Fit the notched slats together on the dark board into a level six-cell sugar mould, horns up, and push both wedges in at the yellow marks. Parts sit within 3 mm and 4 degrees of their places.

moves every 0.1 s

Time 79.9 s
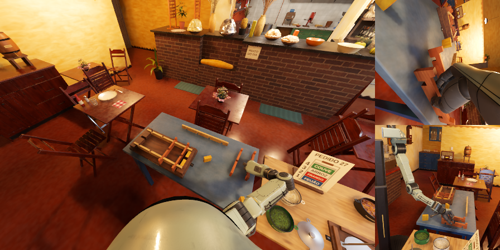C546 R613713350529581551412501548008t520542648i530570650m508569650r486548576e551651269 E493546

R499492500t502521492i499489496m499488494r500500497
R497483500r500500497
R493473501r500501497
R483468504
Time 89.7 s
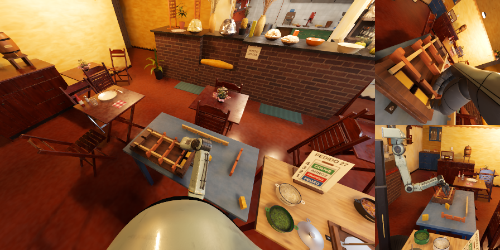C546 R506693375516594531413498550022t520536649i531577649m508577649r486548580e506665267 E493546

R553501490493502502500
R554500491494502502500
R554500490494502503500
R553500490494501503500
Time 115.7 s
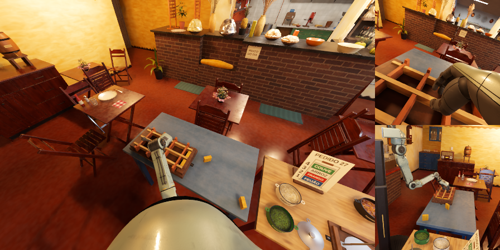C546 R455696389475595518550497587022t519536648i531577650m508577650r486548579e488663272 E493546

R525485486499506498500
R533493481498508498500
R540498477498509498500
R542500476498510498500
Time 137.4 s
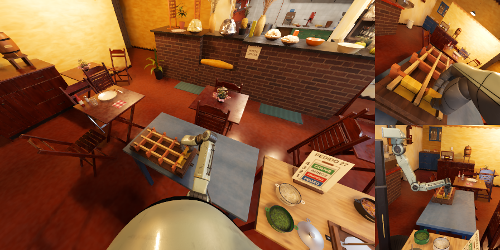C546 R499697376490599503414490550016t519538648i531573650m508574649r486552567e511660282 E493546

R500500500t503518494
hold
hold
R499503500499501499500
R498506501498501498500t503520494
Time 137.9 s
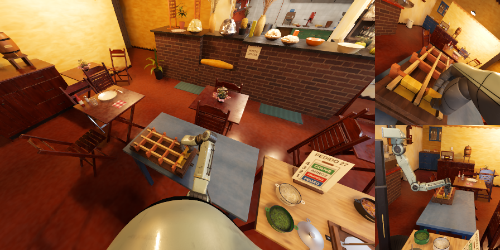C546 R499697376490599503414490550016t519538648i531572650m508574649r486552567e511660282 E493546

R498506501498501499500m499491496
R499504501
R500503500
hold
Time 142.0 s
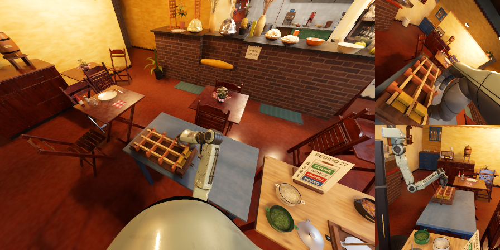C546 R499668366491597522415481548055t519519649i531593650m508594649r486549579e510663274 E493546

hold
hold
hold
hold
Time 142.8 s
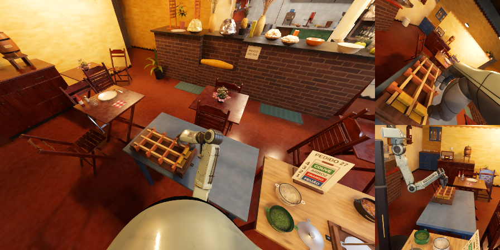C546 R499668366491597522414481548055t519519649i531593650m508594649r486549579e510663274 E493546

done
